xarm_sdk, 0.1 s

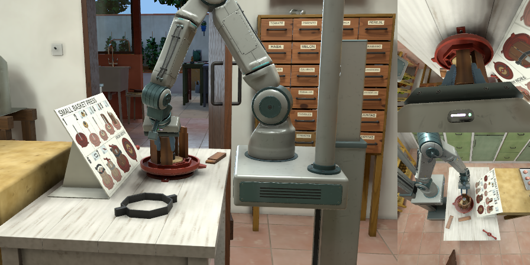R 403 -44 114, 0 -57 -82, 100 -1 0, 37. Base. Camera 139 1315 456, 11 -97 -21, -99 -11 0
arm.set_servo_cartesian([403.5, -43.9, 114.0, 179.9, 34.5, 89.5])
arm.set_gripper_position(283)
base.move(0.0, 0.0, 0.0)

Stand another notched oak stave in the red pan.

arm.set_servo_cartesian([403.5, -43.8, 109.9, 179.9, 34.5, 89.6])
arm.set_gripper_position(206)
